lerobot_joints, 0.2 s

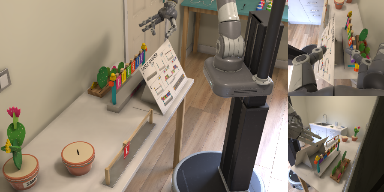R joints 92 34 26 95 -6 101 -75, 348 -371 1146, 41 64 -65, 84 -54 1, 59, tips 0 -43 176, 30 125 156, 0 40 178, -30 124 157. Torso joints 840. Base. Camera 663 1531 2001, -9 -82 -56, -99 11 1
{"j1.pos": 91.5, "j2.pos": 34.4, "j3.pos": 25.9, "j4.pos": 95.4, "j5.pos": -6.0, "j6.pos": 101.0, "j7.pos": -74.6, "grip.pos": 39, "thumb_x.pos": 0.0, "thumb_y.pos": -42.6, "thumb_z.pos": 175.7, "index_x.pos": 30.3, "index_y.pos": 125.2, "index_z.pos": 156.4, "middle_x.pos": 0.0, "middle_y.pos": 40.0, "middle_z.pos": 177.7, "ring_x.pos": -30.3, "ring_y.pos": 124.4, "ring_z.pos": 156.9, "t1.pos": 840.3, "forward.pos": 0.0, "left.pos": 0.0, "turn_left.pos": 0.0}

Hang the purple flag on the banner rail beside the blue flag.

{"j1.pos": 94.7, "j2.pos": 30.7, "j3.pos": 26.5, "j4.pos": 98.6, "j5.pos": -7.5, "j6.pos": 104.7, "j7.pos": -78.2, "grip.pos": 39, "thumb_x.pos": 0.0, "thumb_y.pos": -43.2, "thumb_z.pos": 175.5, "index_x.pos": 30.3, "index_y.pos": 125.1, "index_z.pos": 156.5, "middle_x.pos": 0.0, "middle_y.pos": 40.2, "middle_z.pos": 177.6, "ring_x.pos": -30.3, "ring_y.pos": 124.4, "ring_z.pos": 156.9, "t1.pos": 840.1, "forward.pos": 0.0, "left.pos": 0.0, "turn_left.pos": 0.0}
